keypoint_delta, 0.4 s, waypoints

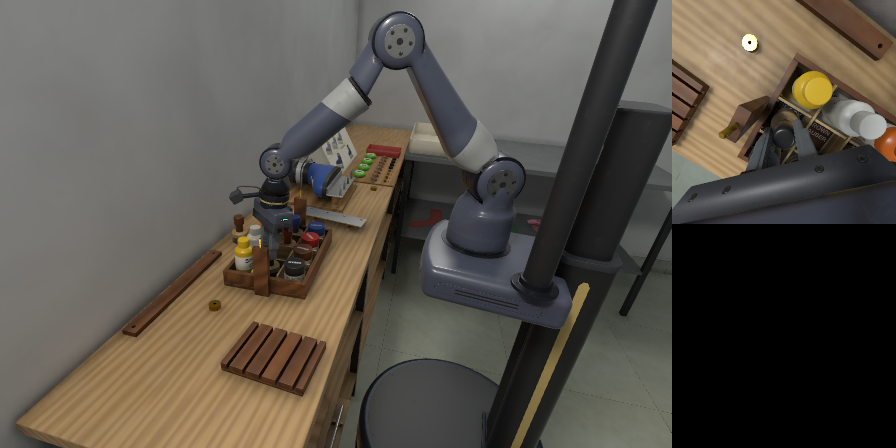R -139 470 772, -11 99 -8, -58 0 81, 28. Base. Camera 564, 2 45 89, 100 -5 0

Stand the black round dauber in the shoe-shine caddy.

R500513500484499522517499477 B500500500
